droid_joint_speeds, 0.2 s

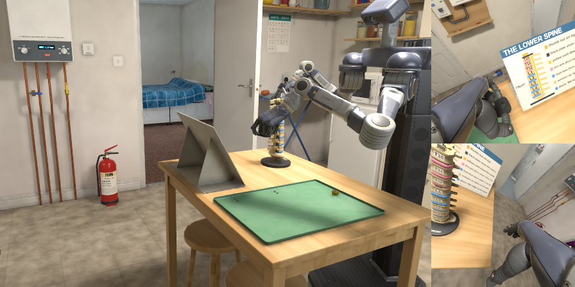R joints 101 60 -56 117 73 -95 0, 351 -421 1005, 0 0 -100, 100 0 0, 96, tips 15 -12 123, 21 106 124, 4 106 125, -13 107 122, -28 104 102. L joints 46 66 -72 101 41 -79 72, 570 163 966, 13 -33 -93, -93 -36 0, 21, tips 17 -22 107, 18 -70 108, 7 -45 62, -10 -42 56, -21 -42 51. Torso joints 549. Base. Camera 822 1497 1275, -5 -97 -25, -100 5 1

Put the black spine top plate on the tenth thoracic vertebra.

[0.02, -0.04, -0.03, 0.01, -0.03, 0.02, -0.02, 0.00, 0.000, 0.000, 0.000, 0.000, 0.000, 0.000, 0.000, 0.000, 0.000, 0.000, 0.000, 0.000, 0.000, 0.000, 0.000, -0.24, 0.19, 0.13, -0.06, 0.68, 0.23, -0.82, 0.94, 0.000, 0.000, 0.000, 0.000, 0.000, 0.000, 0.000, 0.000, 0.000, 0.000, 0.000, 0.000, 0.000, 0.000, 0.000, 0.012, 0.000, 0.000, 0.00]
